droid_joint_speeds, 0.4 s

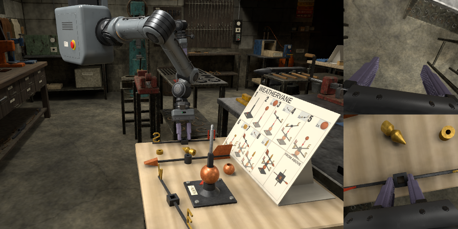R joints 48 101 -92 117 -66 -27 51, 146 -590 26, -21 -33 -92, -84 54 1, 31. L joints 85 -19 11 14 -57 -102 -131, 662 -28 295, 3 -7 -100, -42 -91 5, 94. Torso joints 482. Base. Camera -629 -1384 480, 63 71 -30, 75 -66 1

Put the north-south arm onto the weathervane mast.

[0.01, 0.04, 0.02, 0.02, -0.01, 0.01, -0.02, 1.00, 0.00, 0.00, 0.00, 0.00, 0.00, 0.00, 0.00, 0.00, 0.000, 0.000, 0.000, 0.000]
